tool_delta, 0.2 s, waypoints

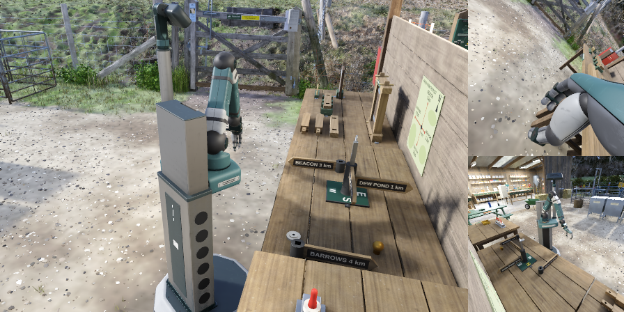R 20 825 1794, 0 100 0, 25 0 97, 46, tips 15 16 124, 21 77 125, 5 77 125. Base. Camera 931, 0 44 90, 100 -1 0

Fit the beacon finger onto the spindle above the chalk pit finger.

R500500500500500500499t500499500i500500500m500500500 B540498426
